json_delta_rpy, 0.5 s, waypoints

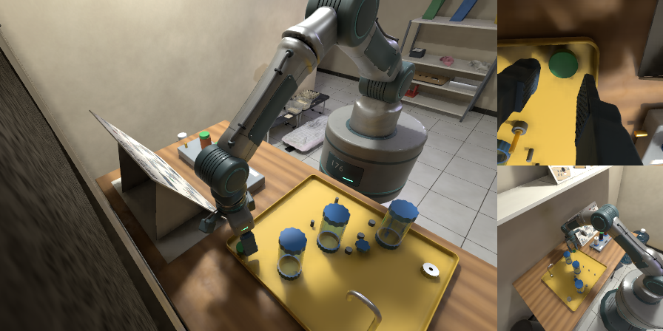R 653 17 44, -16 -7 -98, -25 -96 11, 43. Base. Camera 857 328 569, -47 -61 -64, -77 63 -4

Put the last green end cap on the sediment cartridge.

{"arm": {"position": {"x": 0.0, "y": 2.5, "z": -27.7}, "rotation": {"roll": 0.1, "pitch": -0.1, "yaw": 0.4}}}
